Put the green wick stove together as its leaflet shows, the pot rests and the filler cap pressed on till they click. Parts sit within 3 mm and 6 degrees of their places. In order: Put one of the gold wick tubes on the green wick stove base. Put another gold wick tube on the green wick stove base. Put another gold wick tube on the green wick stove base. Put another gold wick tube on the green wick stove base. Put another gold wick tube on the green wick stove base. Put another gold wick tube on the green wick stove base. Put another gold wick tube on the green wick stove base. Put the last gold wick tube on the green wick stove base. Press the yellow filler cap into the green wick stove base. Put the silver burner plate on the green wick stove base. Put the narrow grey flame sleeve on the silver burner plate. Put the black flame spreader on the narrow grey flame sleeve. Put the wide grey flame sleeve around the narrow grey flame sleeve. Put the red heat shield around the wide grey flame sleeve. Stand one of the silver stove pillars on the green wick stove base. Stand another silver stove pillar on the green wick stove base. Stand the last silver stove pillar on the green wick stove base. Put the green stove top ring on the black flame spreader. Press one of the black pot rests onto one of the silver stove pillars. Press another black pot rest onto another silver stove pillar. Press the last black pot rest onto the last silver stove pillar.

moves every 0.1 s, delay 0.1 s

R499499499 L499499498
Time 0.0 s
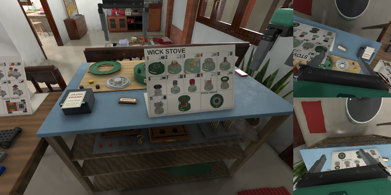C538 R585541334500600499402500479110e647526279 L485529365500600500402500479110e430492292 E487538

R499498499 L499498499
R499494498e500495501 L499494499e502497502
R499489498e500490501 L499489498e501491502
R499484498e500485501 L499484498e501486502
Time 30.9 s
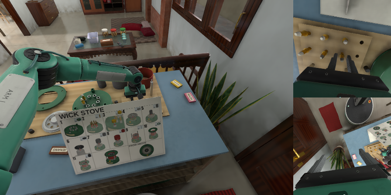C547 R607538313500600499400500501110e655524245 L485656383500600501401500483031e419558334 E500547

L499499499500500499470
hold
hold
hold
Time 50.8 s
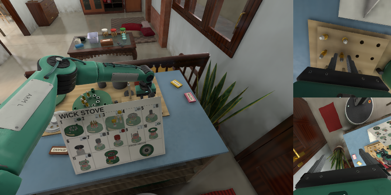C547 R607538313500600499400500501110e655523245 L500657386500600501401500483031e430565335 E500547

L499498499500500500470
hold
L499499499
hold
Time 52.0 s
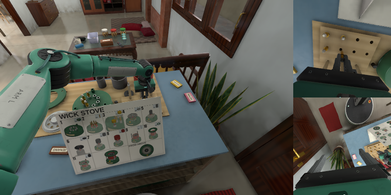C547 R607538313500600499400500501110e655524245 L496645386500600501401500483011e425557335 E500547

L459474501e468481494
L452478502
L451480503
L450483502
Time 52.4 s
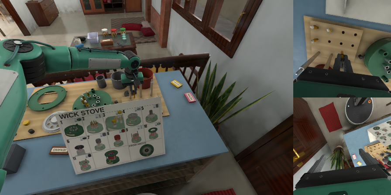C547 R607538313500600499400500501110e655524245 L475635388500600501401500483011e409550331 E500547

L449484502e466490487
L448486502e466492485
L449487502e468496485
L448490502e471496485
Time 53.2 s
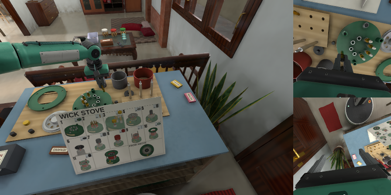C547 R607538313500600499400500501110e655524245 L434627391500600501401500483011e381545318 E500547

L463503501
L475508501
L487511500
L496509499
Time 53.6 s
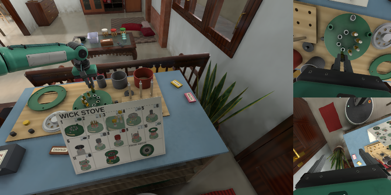C547 R607538313500600499400500501110e655524245 L423630392500600501401500483011e377548315 E500547

L499505499
L500502499
hold
hold
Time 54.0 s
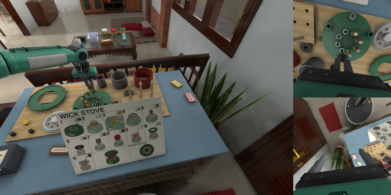C547 R607538313500600499400500501110e655524245 L422632392500600501401500483011e377549315 E500547

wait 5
L500506499e504501503
L500511498
L500511498
L499509499
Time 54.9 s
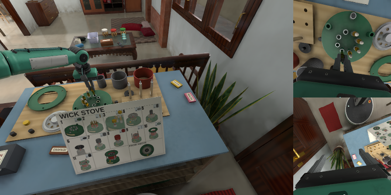C547 R607538313500600499400500501110e655524245 L423636392500600501401500483011e377550315 E500547

L499510499
L500511499
L500511499
L500509499
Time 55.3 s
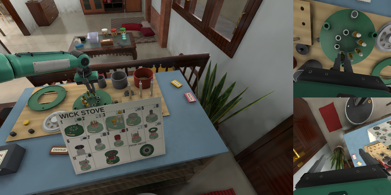C547 R607538313500600499400500501110e655524245 L423640392500600501401500483011e378553316 E500547

L499504499
L499500499
hold
hold
L499500499500500500510
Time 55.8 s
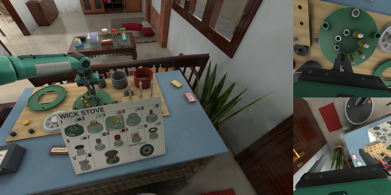C547 R607538313500600499400500501110e655524245 L423642392500600501401500483011e378554316 E500547

L499500499500500500509
hold
hold
L500495499
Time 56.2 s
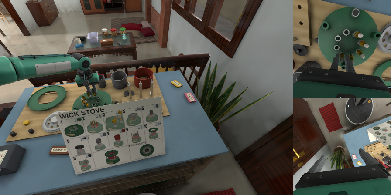C547 R607538313500600499400500501110e655524245 L423642392500600501401500483020e378554316 E500547

L500490499
L500484499
L499479499e500489499
L503478498
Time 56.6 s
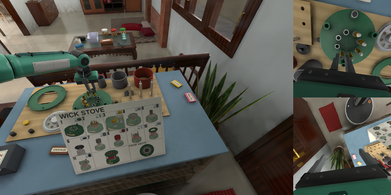C547 R607538313500600499400500501110e655524245 L423636392500600501401500483020e377550315 E500547

L511480496500498500500
L523484494500495500500
L535486492500493500500
L544489489500492500511e518490511
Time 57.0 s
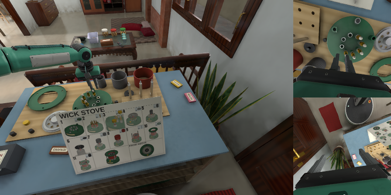C547 R607538313500600499400500501110e655524245 L432629390500600501403500477020e380546317 E500547

L548492487500491499500e521491513
L550493487500491499500e523494514
L551495487500491500500e526497515
L551497487500491500500e530496516
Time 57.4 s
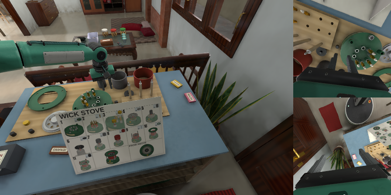C547 R607538313500600499400500501110e655524245 L456626384500600501407500462031e389543322 E500547

L550498487500491499500e530497515
L551499487500491499500e533498515
L551501487500491499500e535501515
L550502488500491500500e537502514
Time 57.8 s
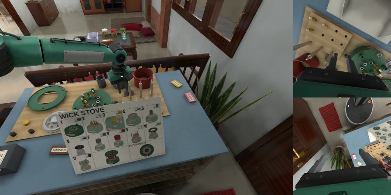C547 R607538313500600499400500501110e655524245 L475626379500600501413501451031e403541328 E500547

L550503488500491500500e538504513
L548506487500491499500e537504511
L543508488500492499500
L534510491500493499500
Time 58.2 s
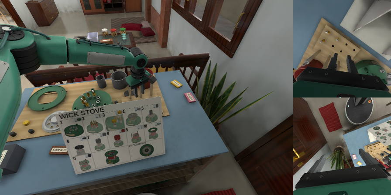C547 R607538313500600499400500501110e655524245 L496629374500600501420500440031e418543332 E500547

L522513493501495499500
L511518496501497500500
L503524498500499500500
L500526499e506516502
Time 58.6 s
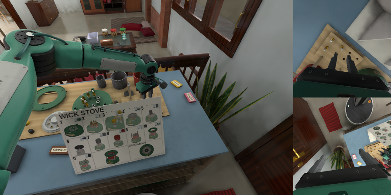C547 R607538313500600499400500501110e655523245 L503637373500600501423501436031e424548334 E500547

L498524499e506514502
L499517499e504510501
L499510499
L499504499
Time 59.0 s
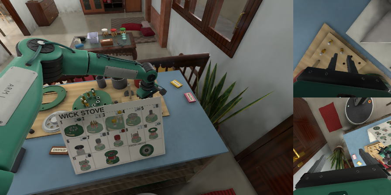C547 R607538313500600499400500501110e655524245 L503645373500600501423501436031e426552335 E500547

hold
hold
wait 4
L498499499
hold
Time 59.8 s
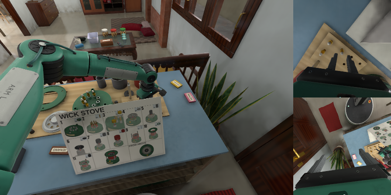C547 R607538313500600499400500501110e655524245 L502646373500600501423501436031e426552335 E500547

hold
hold
L500506499
L500515499
L499521499
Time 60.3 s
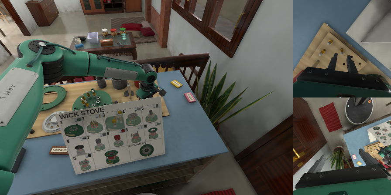C547 R607538313500600499400500501110e655524245 L503649373500600501423501436031e426555335 E500547

L499521500
L499516499
L499509499
L499504499
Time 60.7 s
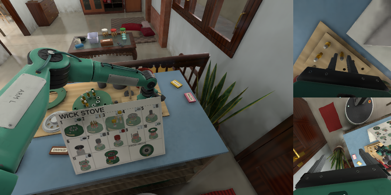C547 R607538313500600499400500501110e655524245 L503656373500600501423501436031e427560335 E500547

L499501499
hold
L499498499500500500469
hold
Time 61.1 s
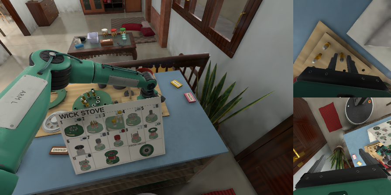C547 R607538313500600499400500501110e655524245 L503657373500600501423501436027e428560335 E500547

L499499499
hold
L499499499
L499495499
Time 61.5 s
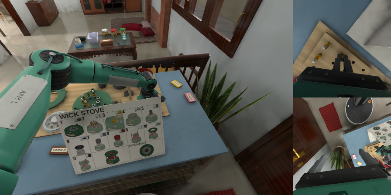C547 R607538313500600499400500501110e655524245 L503657373500600501423500436011e428560335 E500547

L499489499e500492501
L499483499e501487500
L499479499e497488499
L499471499e496486499
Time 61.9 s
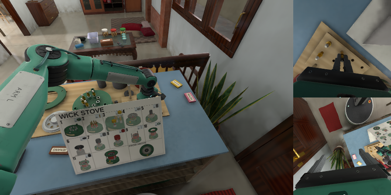C547 R607538313500600499400500501110e655523245 L502649373500600501423501436011e427554335 E500547

L499463499e494481498
L499459499e496478498
L498461499e495479497
L490466499500503500500
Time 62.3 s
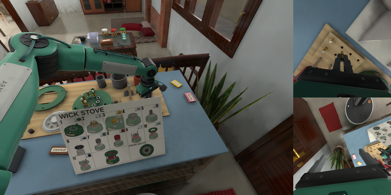C547 R607538313500600499400500501110e655523245 L502632373500600501423501437011e424545334 E500547

L479473499500506500500
L464479499500508500500
L452483499500509500500e461491489
L445488499500510500500e457493486
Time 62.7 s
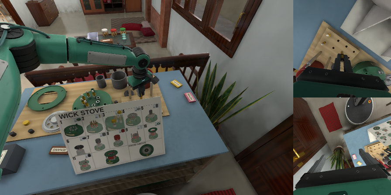C547 R607538313500600499400500501110e655523245 L485624373500600502415501447011e410540330 E500547

L443492498500510500500e457496484
L443495498500510500500e457500482
L443497498500510501500e460501481
L443499499499510501500e463502480
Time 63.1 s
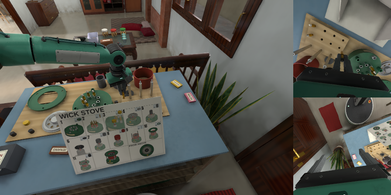C547 R607538313500600499400500501110e655524245 L464623373500600502409501458011e391539322 E500547

L443500499499510500500e463505478
L443503498500510500500e465505477
L443505498500510501500
L448508499500510501500
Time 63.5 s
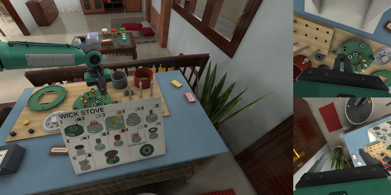C547 R607538313500600499400500501110e655524245 L440624373500600501404501473011e375540312 E500547

L455511499500509500500
L469514499500506500500
L483514499500504501500e495505496
L493511499e501501501
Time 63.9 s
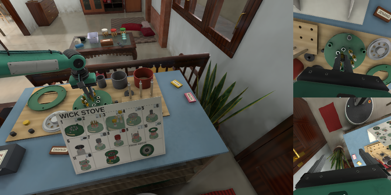C547 R607538313500600499400500501110e656524246 L426630373500600501401500483011e368544306 E500547

L499506499
hold
L500500499
hold
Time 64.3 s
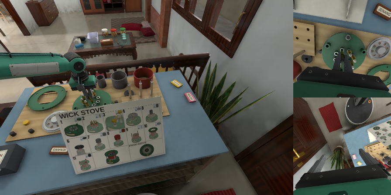C547 R607538313500600499400500501110e655523245 L426631373500600501401500483011e368544307 E500547

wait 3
L500500498
hold
L500499499
hold
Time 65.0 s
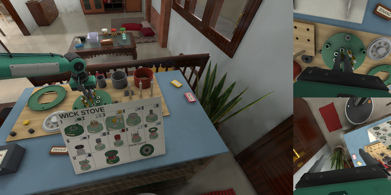C547 R607538313500600499400500501110e655523245 L426631373500600501401500483011e368544307 E500547

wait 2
L499506499
L499512499
L499512499501500499500
L499509499
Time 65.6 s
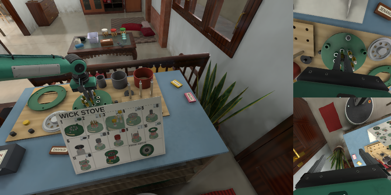C547 R607538313500600499400500501110e655523245 L426635373500600501401500483011e368546307 E500547

L499509498
L500511498
L500511499
L500509499
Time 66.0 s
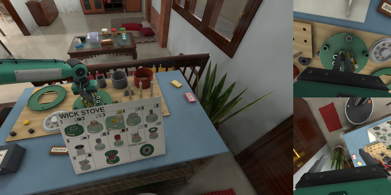C547 R607538313500600499400500501110e655523245 L426640373501600501401501483011e369549308 E500547

L499505499
hold
hold
L499500499500500501510
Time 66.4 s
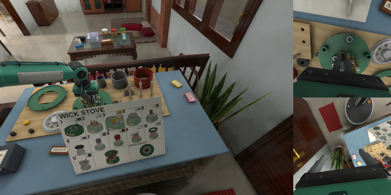C547 R607538313500600499400500501110e655523246 L426641373501600502401501483011e368549308 E500547

L499500500500500501509
hold
hold
L499500499
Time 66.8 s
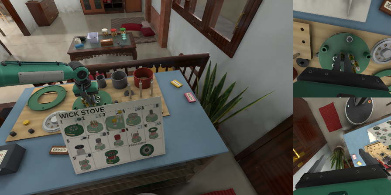C547 R607538313500600499400500501110e655523246 L426641373500600501401500483011e369549308 E500547

hold
hold
hold
L500496499
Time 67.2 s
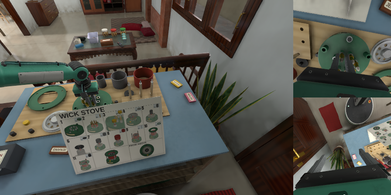C547 R607538313500600499400500501110e655523245 L426642373500600501401500483020e369549308 E500547

L500490499
L499484499
L499479499e499491498
L504479500e503488501
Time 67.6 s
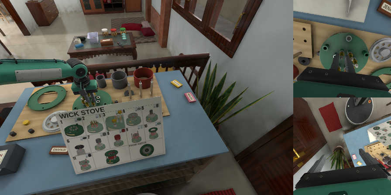C547 R607538313500600499400500501110e655524245 L426636373500600502401500483020e368547307 E500547

L512482501
L525489503
L538495507
L547501508500500500511
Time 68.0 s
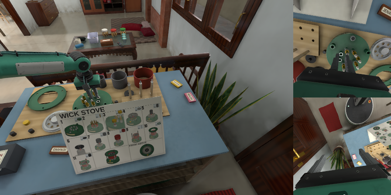C547 R607538313500600499400500501110e655523246 L436631375500600502401500483020e374544312 E500547

L552503509e537502528
L554505509e541503528
L554507509500500499500e544505527
L554509509e544508524
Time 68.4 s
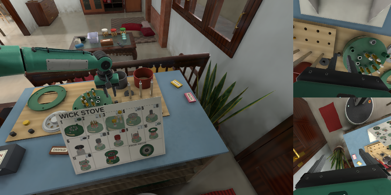C547 R607538313500600499400500501110e655524245 L459633379500600501401500483031e391545323 E500547

L553509509e545511522
L553510509e546512519
L553510509e548514517
L553510509e551515515
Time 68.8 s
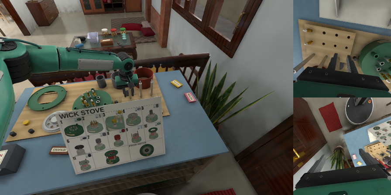C547 R607538313500600499400500501110e655524245 L482638383500600501401500483031e411550332 E500547

L552510509e552516512
L551511509e551517508
L548511508e550518506
L540508507e544516502
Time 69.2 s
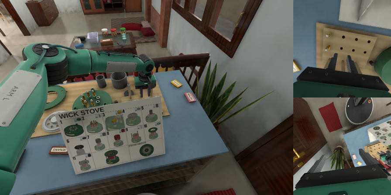C547 R607538313500600499400500501110e655523245 L505643387500600501401500483031e433557335 E500547

L529506505e534513500
L518504503
L510502501
L504500501
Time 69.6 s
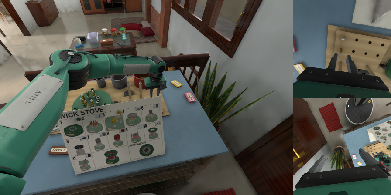C547 R607538313500600499400500501110e654523245 L514645389500600501401500483031e443560335 E500547

L501499500
hold
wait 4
L498499499
hold
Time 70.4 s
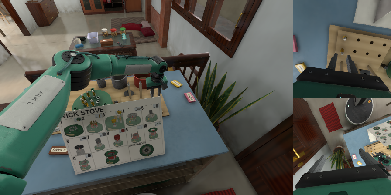C547 R607538313500600499400500501110e655523245 L515645389500600501401501483031e443561335 E500547

hold
hold
L498506499
L498515499
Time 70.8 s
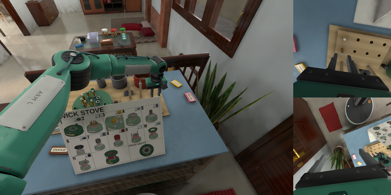C547 R607538313500600499400500501110e655523245 L515646389500600501401501483031e443561335 E500547

L499521499
L500522498
L499516499
L499510498
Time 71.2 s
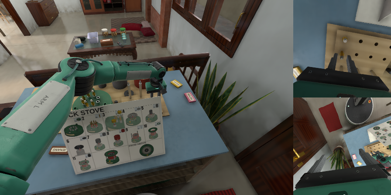C547 R607538313500600499400500501110e655523245 L515655389500600501401500483031e445567334 E500547

hold
hold
L499499499
L499499499500500500469
hold
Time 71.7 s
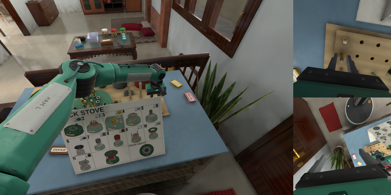C547 R607538313500600499400500501110e655523245 L515656389500600501401501483025e445568334 E500547

L499499499
hold
L499496499
L499491499e502495500
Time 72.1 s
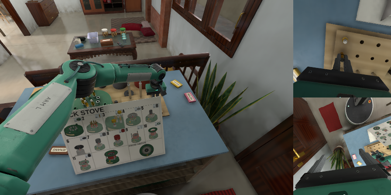C547 R607538313500600499400500501110e655523245 L515656389500600501401501483011e445568334 E500547

L499486499e503489501
L499482499e501489501
L495479498
L486478499
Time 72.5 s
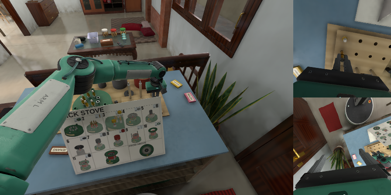C547 R607538313500600499400500501110e655523245 L515650389500600501401500483011e443563335 E500547

L473477499
L460477498
L452477497e458482498
L448479497e456483495
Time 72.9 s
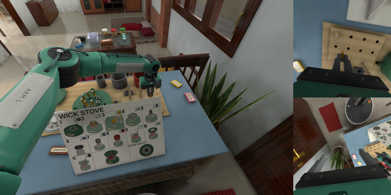C547 R607538313500600499400500501110e655523245 L499640389500600502401501483011e427555335 E500547

L446481497e457485493
L445483497e457486490
L444485497
L444486497
